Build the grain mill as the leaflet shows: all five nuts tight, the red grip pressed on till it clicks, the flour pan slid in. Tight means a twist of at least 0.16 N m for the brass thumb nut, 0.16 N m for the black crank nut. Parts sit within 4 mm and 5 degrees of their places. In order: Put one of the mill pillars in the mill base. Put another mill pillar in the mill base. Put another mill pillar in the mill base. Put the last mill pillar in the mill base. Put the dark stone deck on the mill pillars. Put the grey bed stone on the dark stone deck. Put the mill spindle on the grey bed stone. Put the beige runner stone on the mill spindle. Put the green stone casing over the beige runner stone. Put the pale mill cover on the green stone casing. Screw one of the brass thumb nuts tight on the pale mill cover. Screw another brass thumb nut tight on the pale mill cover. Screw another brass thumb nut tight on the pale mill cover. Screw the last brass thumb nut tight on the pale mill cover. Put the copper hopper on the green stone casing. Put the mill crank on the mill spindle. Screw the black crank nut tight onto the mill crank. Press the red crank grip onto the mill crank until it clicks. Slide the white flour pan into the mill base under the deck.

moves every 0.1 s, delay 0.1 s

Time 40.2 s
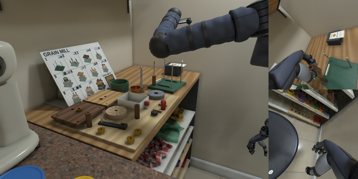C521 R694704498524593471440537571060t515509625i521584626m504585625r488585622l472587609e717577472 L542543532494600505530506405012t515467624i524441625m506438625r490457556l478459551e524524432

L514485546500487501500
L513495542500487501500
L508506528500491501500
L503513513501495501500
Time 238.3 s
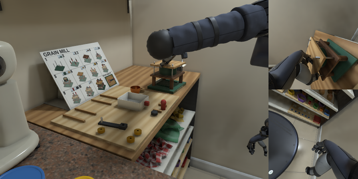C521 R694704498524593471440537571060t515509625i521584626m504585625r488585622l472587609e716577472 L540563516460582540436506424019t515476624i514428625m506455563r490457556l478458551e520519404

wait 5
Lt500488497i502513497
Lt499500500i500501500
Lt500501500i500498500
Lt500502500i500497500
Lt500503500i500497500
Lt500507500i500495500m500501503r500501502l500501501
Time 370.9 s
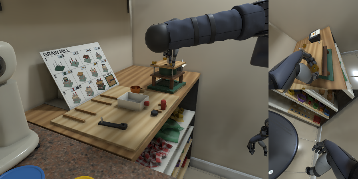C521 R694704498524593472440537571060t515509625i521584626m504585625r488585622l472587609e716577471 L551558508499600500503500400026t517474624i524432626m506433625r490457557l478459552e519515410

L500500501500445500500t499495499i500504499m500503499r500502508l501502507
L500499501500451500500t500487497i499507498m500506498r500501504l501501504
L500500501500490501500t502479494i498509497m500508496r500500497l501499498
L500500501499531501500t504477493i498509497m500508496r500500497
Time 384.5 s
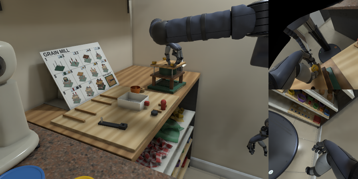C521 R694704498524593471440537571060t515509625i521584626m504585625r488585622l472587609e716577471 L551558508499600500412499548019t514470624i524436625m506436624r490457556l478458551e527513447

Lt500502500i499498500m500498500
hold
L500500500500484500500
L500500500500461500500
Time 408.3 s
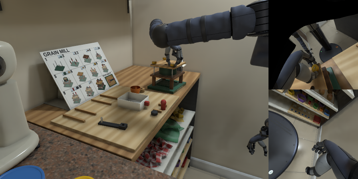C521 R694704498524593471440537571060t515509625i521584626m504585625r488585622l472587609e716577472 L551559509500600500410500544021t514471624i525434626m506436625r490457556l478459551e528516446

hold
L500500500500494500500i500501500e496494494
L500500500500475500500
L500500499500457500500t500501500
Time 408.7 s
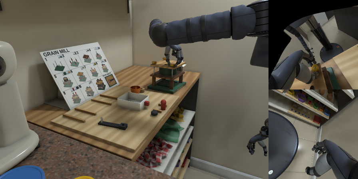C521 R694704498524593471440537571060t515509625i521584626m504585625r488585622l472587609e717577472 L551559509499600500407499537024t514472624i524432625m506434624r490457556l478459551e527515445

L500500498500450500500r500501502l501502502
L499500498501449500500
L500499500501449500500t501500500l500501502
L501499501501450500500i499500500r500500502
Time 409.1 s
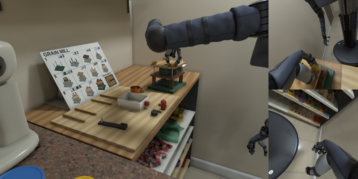C521 R694704498524593471440537571060t515509625i521584626m504585625r488585622l472587609e717577471 L551559508499600500406499465025t513473624i525433625m506433624r490458558l479461552e521517428

L501500500501451499500l500500501
L500500499501453499500m500499500r500502503l500500502e496492468
L500500500501455500500t501500500r500501503
L501500500501456500500t501499500i500502500m500500501r500502506l501501506e501506488
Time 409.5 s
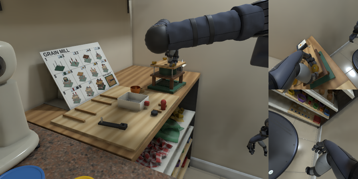C521 R694704498524593471440537571060t515509625i521584626m504585625r488585622l472587609e717577472 L551559508499600499453499412026t514474624i524433625m506433624r490459560l478460554e519516413

L502500500501454500500t501496500i500501500m500503501e506526499
L500500500501452500500i500499500
L500499501501478500500t501499500i500501500m500500499
L500499501500518500500t501493498i500505499m500503498r500499499l500499499
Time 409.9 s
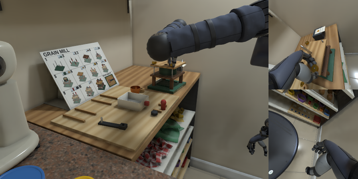C521 R694704498524593471440537571060t515509625i521584626m504585625r488585622l472587609e716577472 L551559508500600500515500401024t515472624i524433625m506434626r490460566l479462559e521522411

L499500501499541500500t502484495i499509498m500506497r500500497l500500498
L499500501500546500500t502478493i499510497m500509497l501500497
L499500501500547500500r500500497l501500497
L499499501500549500500t496479493i499511496m500508497r500500497
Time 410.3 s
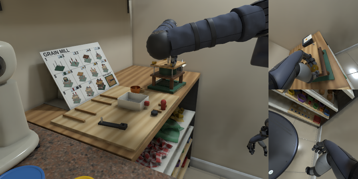C521 R694704498524593472440537571060t515509625i521584626m504585625r488585622l472587609e716577472 L551559508499600500460499408019t521470624i524435625m506437624r490460563l479461557e520520411

L500499501500551500500t493480493i498513496r500500497l500500497
L502499500500553499500t493482494m500506498r500500497l500500498
L503499499499553499500t492482494r500500497l500500498
L503499498499538500500
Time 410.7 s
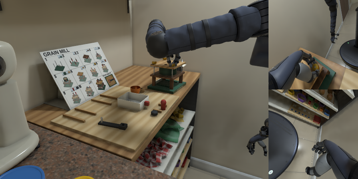C521 R694704498524593471440537571060t515509625i521584626m504585625r488585622l472587609e716577472 L550559509499600500412500452017t522469624i524434625m505439624r491460560l479461554e521522423

Lt490483494i499514496m501501499r499499498l500499498
L503498495500504500500t497484495i499513497m501499501
Lt498485496m501498501
L503499495t498487496i499512497m501498501r500499499l500499499
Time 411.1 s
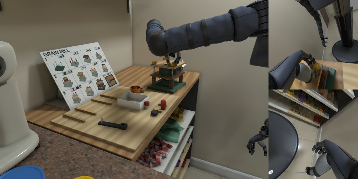C521 R694704498524593471440537571060t515509625i521584626m504585625r488585622l472587609e716577472 L551559510500600501401500483015t515468624i524433626m505442623r490459557l479460552e523522431

Lt498490497i499510497
Lt499496499i500504499m500499500
Lt500500499i500499500m499500500r500501501l500501501
Lt500501500i500497500m500498500
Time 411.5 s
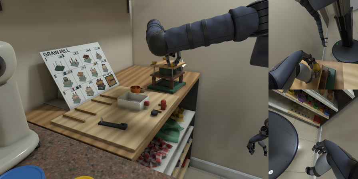C521 R694704498524593471440537571060t515509625i521584626m504585625r488585622l472587609e716577472 L551559510500600501401500483017t514469624i524434626m505442624r490459557l478459551e523522431

Lt501501500i500496500m500498500
Lt501502500i500495500m500497500
L500501499499500501500t501506500i500495500m501490500r500500502l501500502
Lt501507500i499497500m501488501r500499504l501500503
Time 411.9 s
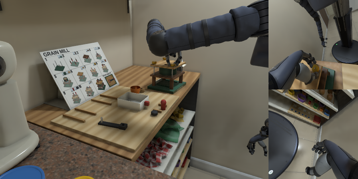C521 R694704498524593471440537571060t515509625i521584626m504585625r488585622l472587609e716577472 L551558509500600501401500484025t514473624i524429626m505437624r490460558l478460552e523522431

Lt501505500r500499504
Lm501497501r500501504
Li500501499r500502503l500500502
Lr500501503
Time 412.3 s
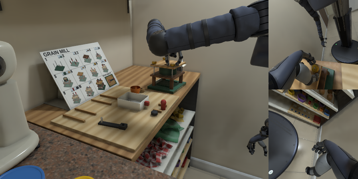C521 R694704498524593471440537571060t515509625i521584626m504585625r488585622l472587609e716577472 L551559508499600500401499484037t515479624i523427626m506427625r490460563l479460555e523522431

hold
Ll500500502
Lr500499501
Lr500499501l500500502
L500499500
L500493500
L500484500500499500500l501501501
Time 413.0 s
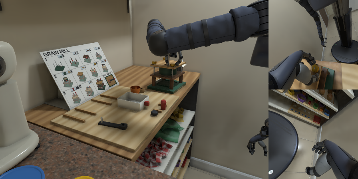C521 R694704498524593471440537571060t515509625i521584626m504585625r488585622l472587609e716577472 L551558508499600500401499484036t515479624i524428625m506427625r490460566l478460559e523522431

L495473499500495500500
L487465498500490500500t500501500i500498501m500499500
L473478496500486500500
L459499495500485500500
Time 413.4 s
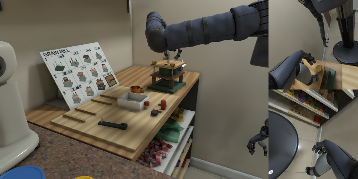C521 R694704498524593471440537571060t515509625i521584626m504585625r488585622l472587609e716577472 L549548508499600500403499476037t515479624i524428625m506427625r490460566l479461560e522517430

L452515495500484499500e496500482
L452520496500484499500
L453522498500483500500
L456523500500483501500
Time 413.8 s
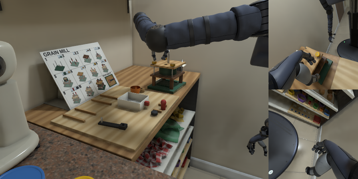C521 R694704498524593471440537571060t515509625i521584626m504585625r488585622l472587609e716577472 L532550506500600500410500457039t515480624i524426626m507426625r490460566l479461560e520517423

L458526502500482501500
L460529504500482501500
L465534506500482501500
L471539507501483500500
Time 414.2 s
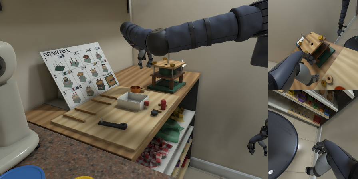C521 R694704498524593471440537571060t515509625i521584626m504585625r488585622l472587609e717577472 L511563507500600499427500432039t515480624i524426626m507426625r490460566l479461560e521520421

L480543505501484500500e504515501
L488544503500486501500e504514498
L495535502500490501500
L499524501501493501500
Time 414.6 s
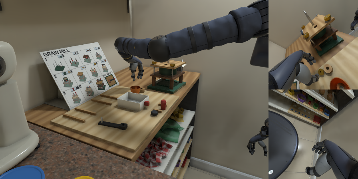C521 R694704498524593471440537571060t515509625i521584626m504585625r488585622l472587609e717577472 L501581509501600499445500416039t515480624i524426626m507426625r490460566l479461560e523526422

L500512501
L501504500500499500500
hold
hold
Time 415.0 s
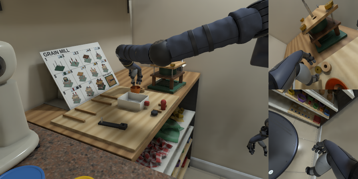C521 R694704498524593471440537571060t515509625i521584626m504585625r488585622l472587609e717577471 L501587509500600500451500413039t515480624i524426626m507426625r490460566l479461560e524529422

L501506500500500501500
L501512499
L501515499
L500513499
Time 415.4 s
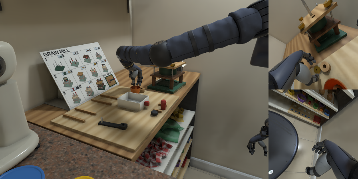C521 R694704498524593471440537571060t515509625i521584626m504585625r488585622l472587609e717577471 L501590509500600500451500413039t515480624i524426626m507426625r490460566l479461560e524530422

L500507500
L500502500
L501500500
hold
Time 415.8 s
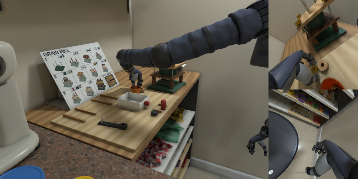C521 R694704498524593471440537571060t515509625i521584626m504585625r488585622l472587609e717577471 L501593509500600500451500413039t515480624i524426626m507426625r490460566l479461560e525532422

Lt500496501i500506500m500505500
Lt500488501i500512500m500512500
Lt500495499i500504499m500503499l500500499
Lt500497499i500504499m500503499
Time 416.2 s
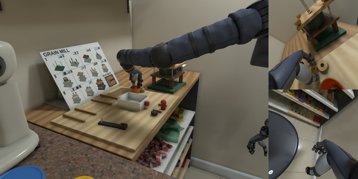C521 R694704498524593471440537571060t515509625i521584626m504585625r488585622l472587609e717577472 L501593509499600500451500413034t515478625i524429626m506429626r490460566l479461560e525532422

Lt500496499i500503499m500502499
Lt501489498i500507499m500507499r500500498l500499499
Lt501483496i499509498m499509498r500500497l500500497
Lt502482495i499509498m499509497l501500497
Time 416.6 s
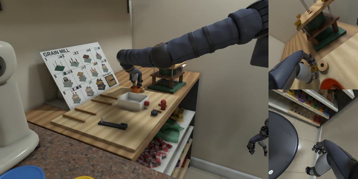C521 R694704498524593471440537571060t515509625i521584626m504585625r488585622l472587609e717577472 L501593509500600500451500413021t515472624i524436625m507434625r490460565l479461559e525532422

Lr500500497l501500497
Lr500500497l501499498
Ll500500498
Lr500500497l500500498
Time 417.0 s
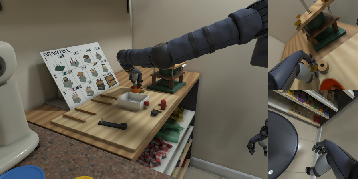C521 R694704498524593471440537571060t515509625i521584626m504585625r488585622l472587609e717577472 L501593509500600500451500413019t515470624i524437625m506435625r490460562l479461556e525532422

hold
Lr500499497l500499498
L500499500
L500496500
L500491500t501484495m500509497r499499498l500499499
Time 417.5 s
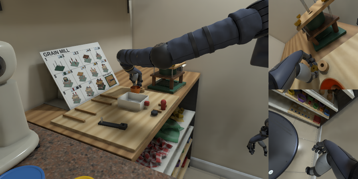C521 R694704498524593471440537571060t515509625i521584626m504585625r488585622l472587609e717577472 L501593509500600500451500413019t515470624i524437625m506435625r491459558l479460553e525532422

L500483500
L500477500
L500478500
L500483500r500498499l500499499
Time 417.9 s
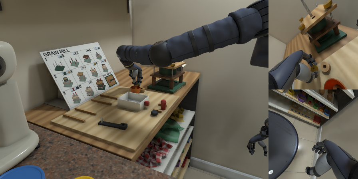C521 R694704498524593471440537571060t515509625i521584626m504585625r488585622l472587609e717577472 L501587509499600500451500413019t515470624i524438625m506435625r490458556l478459551e524529421

L500490500
L500496500
hold
hold
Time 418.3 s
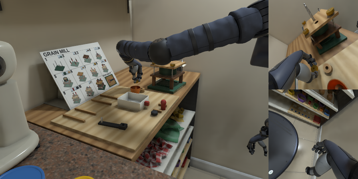C521 R694704498524593471440537571060t515509625i521584626m504585625r488585622l472587609e717577472 L501582509499600500451500413019t515470624i524438625m506435625r490457555l478458551e523528420

hold
L501491500500498500500
L502480500500496500500e496490493
L506466500500493500500e494484487
L513457500500491500500e493481484
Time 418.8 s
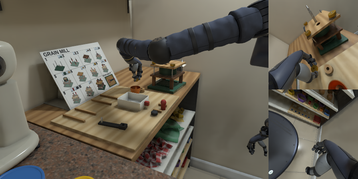C521 R694704498524593471440537571060t515509625i521584626m504585625r488585622l472587609e717577472 L502578509499600500453500412019t515470624i524438625m506435625r490457555l478458551e522526418

L522455500500489500500
L530457501500489500500
L536461502500489500500
L539464504500489499500
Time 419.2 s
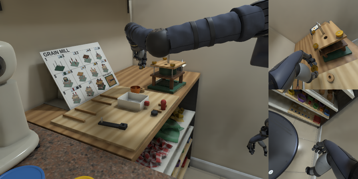C521 R694704498524593471440537571060t515509625i521584626m504585625r488585622l472587609e717577471 L509562509499600500465499406019t515470624i524438625m506435625r490457555l478458551e520518411

L542468507500489499500
L543470511500488500500t503484495m500509496
L543472516500487500500
L543474519500486499500e500487526
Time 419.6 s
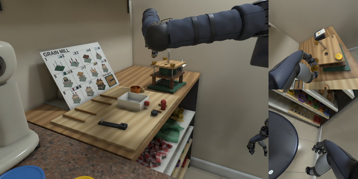C521 R694704498524593471440537571060t515509625i521584626m504585625r488585622l472587609e717577471 L528545512499600500484500401019t515470624i524438625m506435625r490457555l478458551e519513411

L544477522500486499500e502486534
L544480524500486500500e504488538
L544485525500486500500e508489544
L545490527500487500500e512490547
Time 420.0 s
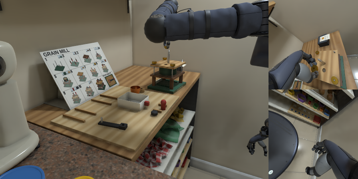C521 R694704498524593471440537571060t515509625i521584626m504585625r488585622l472587609e716577472 L547535521499600500505500400019t516470624i524438625m507435625r490457555l478458551e519508425

L545500527500488500500e516495548
L542510526500488500500e517500543
L532525520500489500500
L520534513500490500500
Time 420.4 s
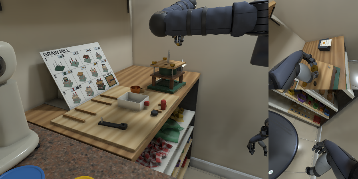C521 R694704498524593471440537571060t515509625i521584626m504585625r488585622l472587609e716577472 L566535533499600499523500403019t516470624i524438625m507435625r490457555l478458551e526505445

L509532505500493499500
L503522501501496499500
L500511500501498500500
hold
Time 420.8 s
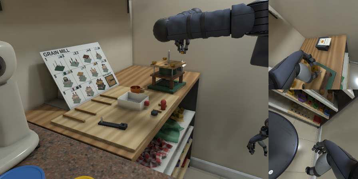C521 R694704498524593471440537571060t515509625i521584626m504585625r488585622l472587609e716577472 L572547536500600499534500406019t516470624i524438625m507435625r490457555l478458551e529512451

hold
L501507499
L501514499
L500515498499499501500
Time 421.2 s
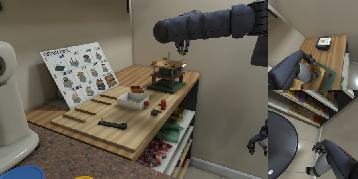C521 R694704498524593471440537571060t515509625i521584626m504585625r488585622l472587609e716577472 L572549536499600500535500406019t516470624i524438625m507435625r490457555l478458551e530513451

L500511499
L501509500500500500500
L501507500500504500500
L500504500500522500500e492498487
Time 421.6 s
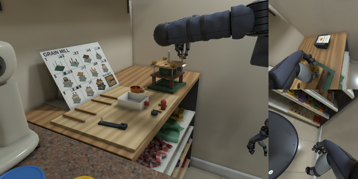C521 R694704498524593471440537571060t515509625i521584626m504585625r488585622l472587609e716577472 L572554536499600499535499406019t516470624i524438625m507435625r490457555l478458551e530516451

L499503499500535500500t500483495m499508497e489496481
L499502499500508499500
L500500500500474499500
L501499501501472500500
